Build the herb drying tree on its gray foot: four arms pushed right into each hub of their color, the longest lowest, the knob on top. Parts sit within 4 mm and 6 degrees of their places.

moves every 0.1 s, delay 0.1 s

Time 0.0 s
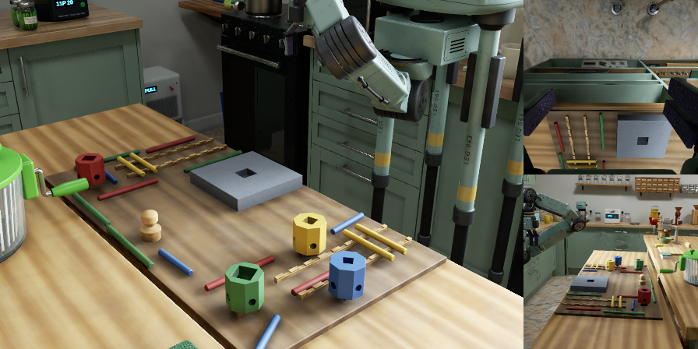C525 R532599625500600500563500422120e545571542

hold
R500497500
R500491500e500491500
R500485500e500484500
R500483500e500482499
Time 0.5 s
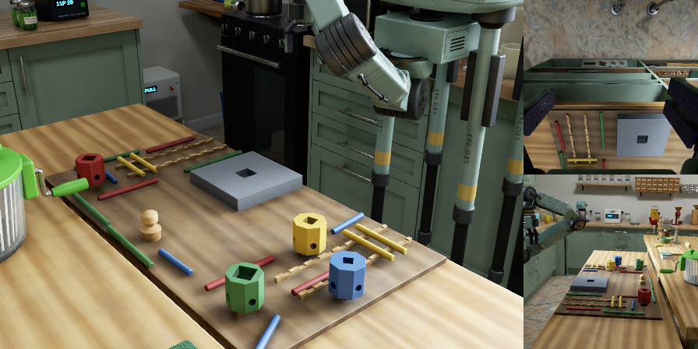C525 R532595625500600500563500422120e545568542

R500489500e500488499
hold
hold
hold
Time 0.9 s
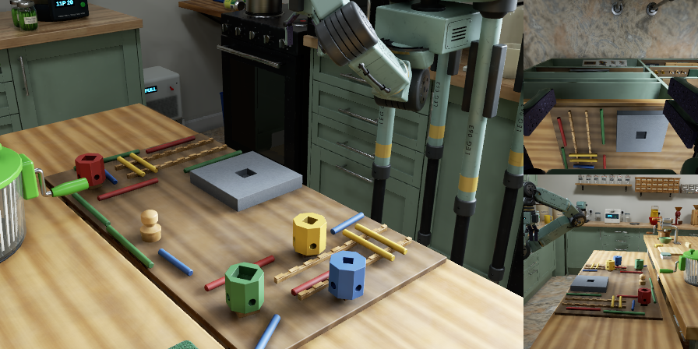C525 R532593625500600500563500422120e545565542

hold
hold
B503503502
B508509506
B515517512
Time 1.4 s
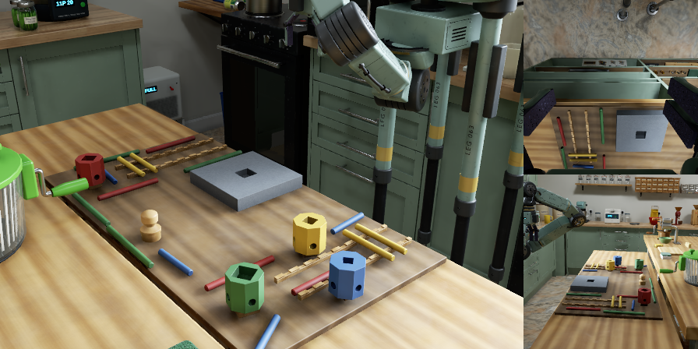C525 R532592623500600500563500423120e546565539

B522524517
B527530520
B532534523
B535538526
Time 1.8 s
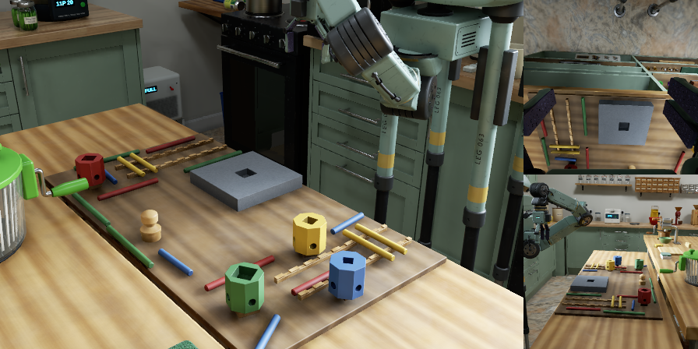C525 R533592601500600500568500426120e551565519

B537541528
B538543530
B538543530
B537542529
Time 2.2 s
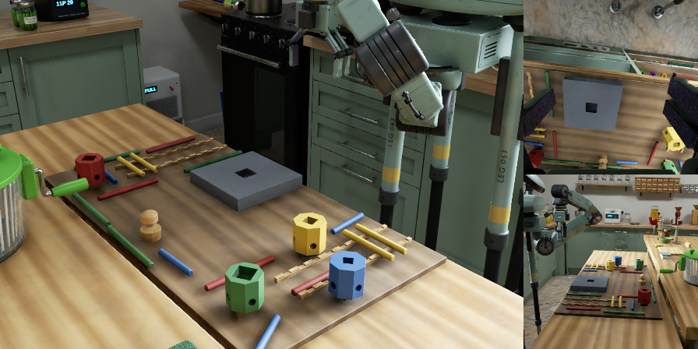C525 R535592573500600500573500431120e558565496

B535539526
B531534523
B527530521
B521524517
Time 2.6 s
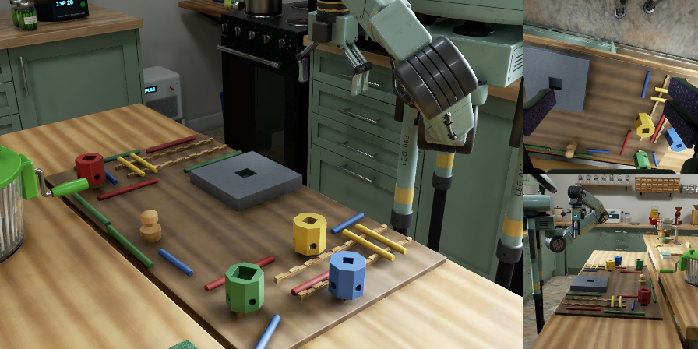C525 R540592544500600500578500437120e569565469

B516517512
B509510507
hold
hold
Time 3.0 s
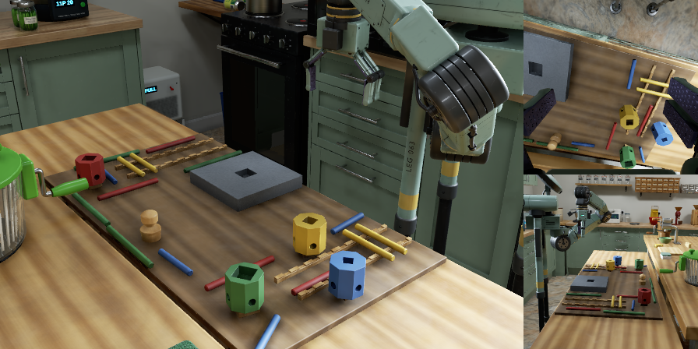C525 R542593533500600501580500440120e575565456

hold
hold
hold
hold
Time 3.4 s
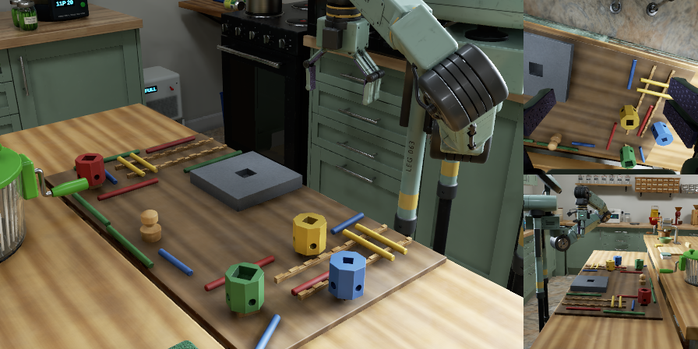C525 R542592533500600500580500439120e575565456

R495503491
R490507480500499500490
R483513466500497500500
R478516458500496500480e518522483
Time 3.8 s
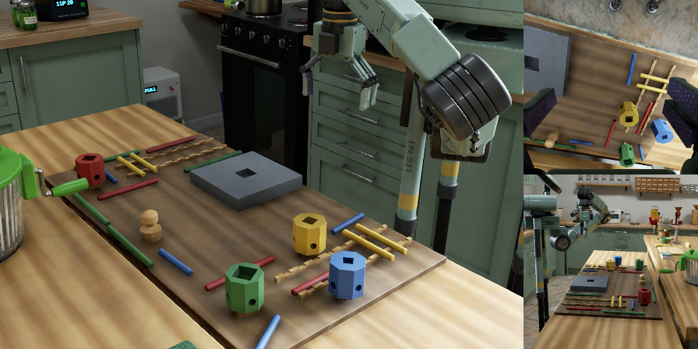C525 R540594528500600500580500440117e576568454

R475518451500496500500e532512486
R474518449500495500483e532508489
R473518448499494501500e530503493
R473519448499494501483e523504495
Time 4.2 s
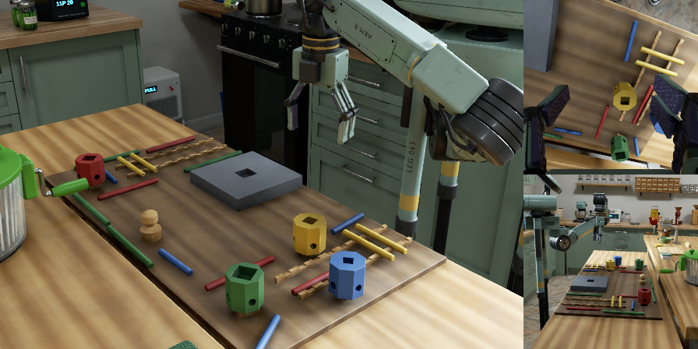C525 R529602508501600501584500446092e586575448

R474518448499494501500e515509494
R474518447499494501489e508512494
R473519448499494501500e509500499
R473519449499494501500e505499500
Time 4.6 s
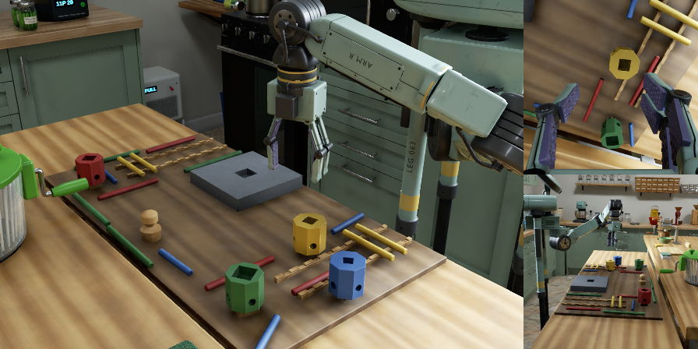C525 R518610486501600501588500453074e592578445

R473518448499494501500e498506498
R473520448499494501500e492511497
R473520449499494501500
R474520451499495501500
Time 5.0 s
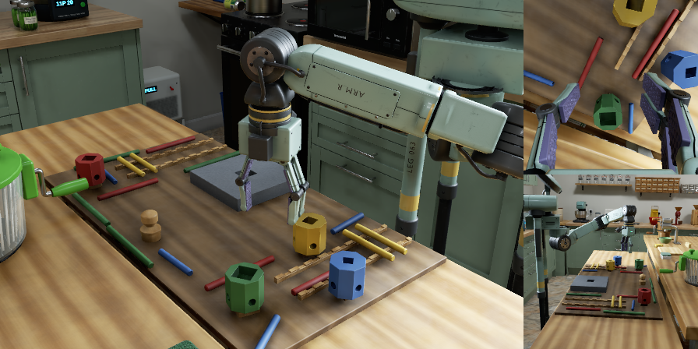C525 R507618465501600501592500461074e592581444

R478520457499497501500
R482519466499498501500
R489516480
R495512493
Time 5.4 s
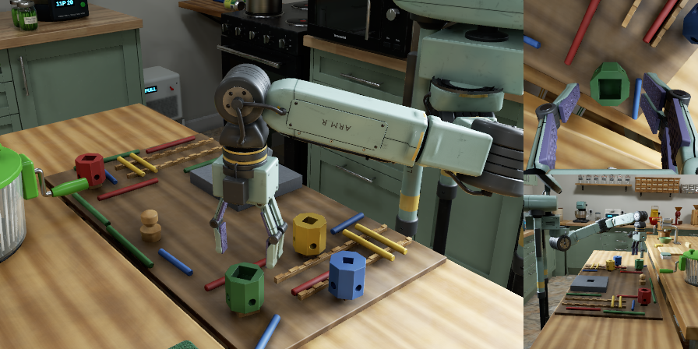C525 R498627448500600501594500465074e586587443

R498507499
hold
hold
hold
hold
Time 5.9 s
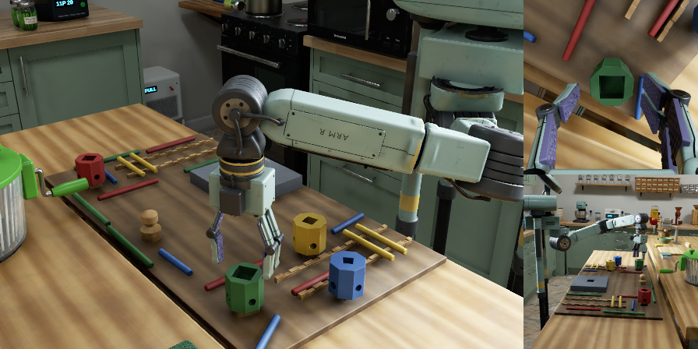C525 R498629448500600500594500465074e586588443

R500503499500499500500
R500508499
R501513499
R501516499
R500516499
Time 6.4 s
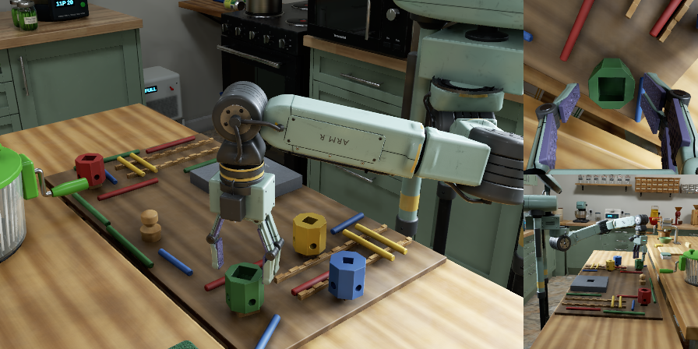C525 R498632447500600500594500466074e587589443

R499515500500500500492
R500510500
R500505500
R500502500
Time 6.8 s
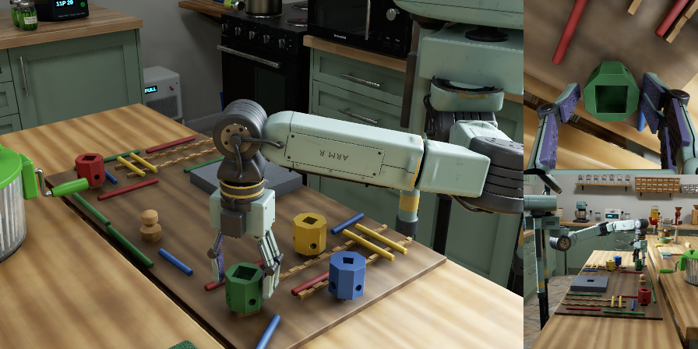C525 R498638447500600500594500466070e587592442

hold
R500500500500500500481
hold
hold
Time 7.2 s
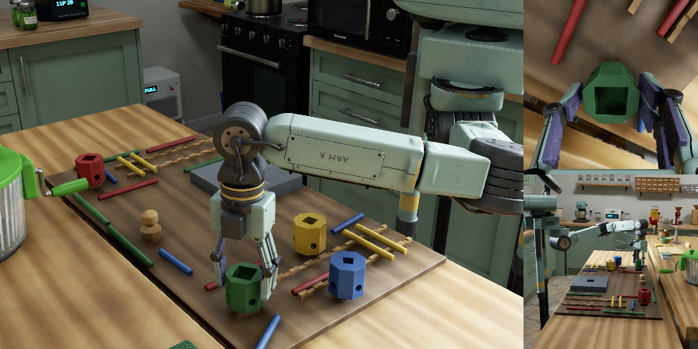C525 R498638447500600500594500466063e587592442

hold
hold
hold
hold
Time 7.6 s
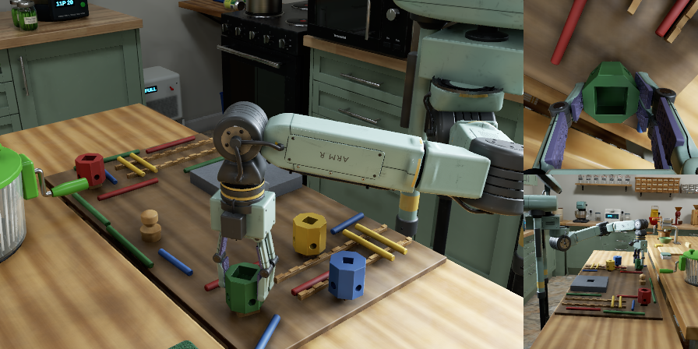C525 R498638447500600500594500466055e587592442

hold
R500490501
R500480503
R500479516500499500500
R499485531
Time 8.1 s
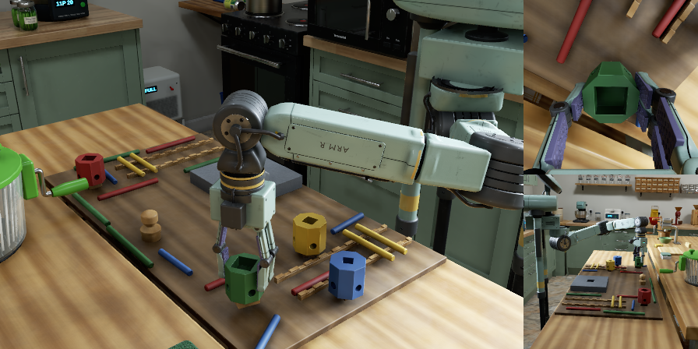C525 R498633448500600500594500466055e587590442

R498489548500498500500
R498492557500497500500
R498495561500497500500
R498496561501496499500
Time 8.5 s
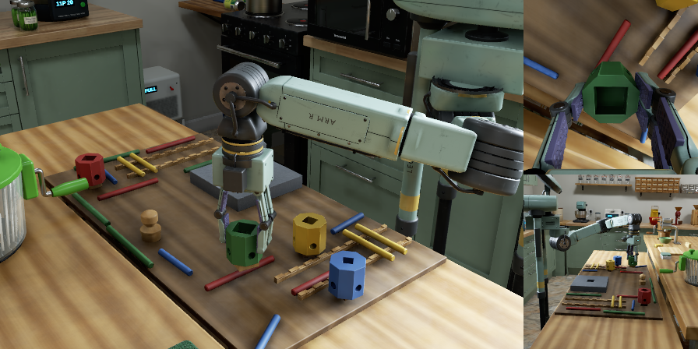C525 R497629468500600499595500469055e584586444

R498496564501496499500
R498496564501495500500
R498497562500495500500
R498497562501495500500
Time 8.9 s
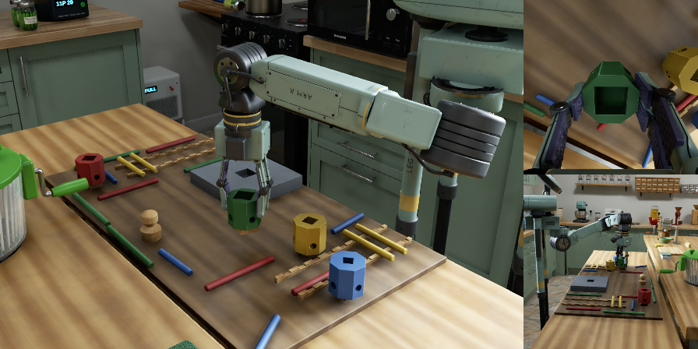C525 R497628494500600499597500476055e575581448

R498497563501496500500
R498497563501496500500
R498497563500495500500e460501522
R498498561500495500500e459504524
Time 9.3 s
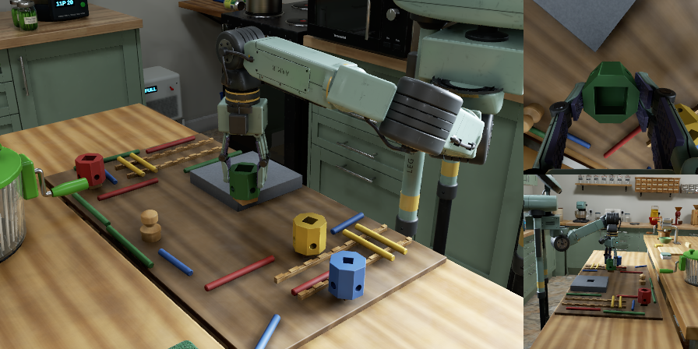C525 R496626521500600499598499482055e562575456

R498499561501496500500
R498498561501497501500e462499532
R498500556501498501500e463508531
R498503549501498500500e468506530
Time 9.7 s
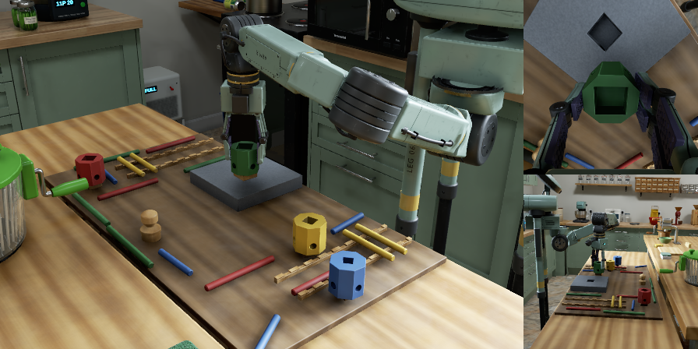C525 R496626547500600499599500488055e545575469

R499507533e480503521
R500509518
R500508506
R499505501
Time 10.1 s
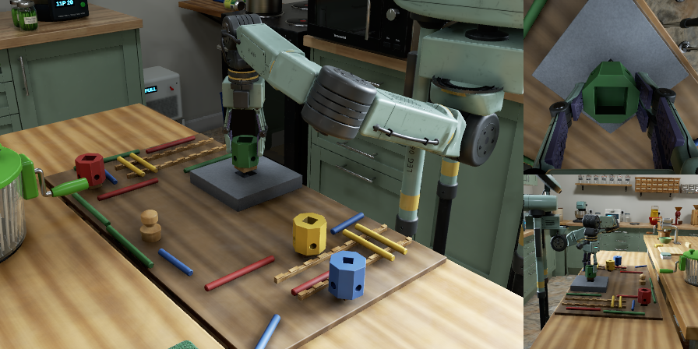C525 R495629559500600500599500489055e535577478

hold
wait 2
R500501499
R501502499
R501503499
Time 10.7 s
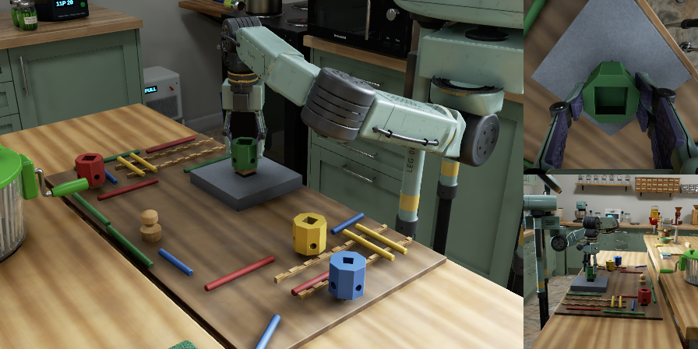C525 R495630559500600500599500489055e535578478

R500504500
R500505500
R500505500
R500505500
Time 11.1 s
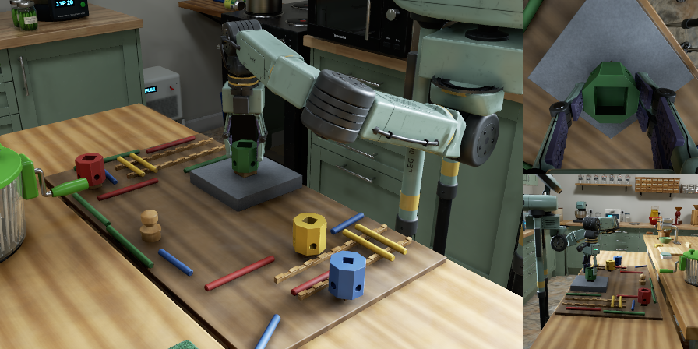C525 R495632559500600500599500489055e535579478

R500505500
R500505500
R500505500
R500504500
